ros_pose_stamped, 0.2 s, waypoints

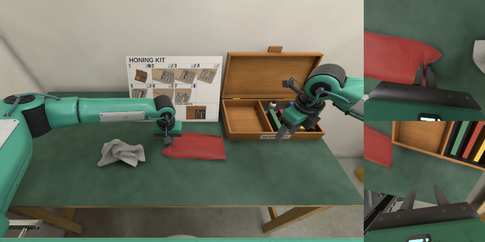R 480 -351 974, -1 0 -100, 43 -90 0, 50. L 552 50 813, -1 -6 -100, 6 100 -6, 8. Base. Head 0 48. Camera 133 -1 1433, 66 0 -75, 0 -100 0
right_pose: {position: {x: 0.4795, y: -0.3512, z: 0.9740}, orientation: {x: -0.976, y: -0.220, z: 0.004, w: 0.001}}
right_gripper: {position: 0.0497}
left_pose: {position: {x: 0.5523, y: 0.0502, z: 0.8134}, orientation: {x: -0.031, y: -0.999, z: 0.031, w: 0.002}}
left_gripper: {position: 0.0080}
base: {forward: 0.0000, left: 0.0000, turn_left: 0.000}
head: {pan: 0.000, tilt: 0.846}

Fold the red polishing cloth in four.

right_pose: {position: {x: 0.4798, y: -0.3514, z: 0.9738}, orientation: {x: -0.976, y: -0.220, z: 0.004, w: 0.001}}
left_pose: {position: {x: 0.5516, y: 0.0493, z: 0.8106}, orientation: {x: -0.031, y: -0.999, z: 0.031, w: 0.003}}
left_gripper: {position: 0.0081}
base: {forward: 0.0000, left: 0.0001, turn_left: 0.000}
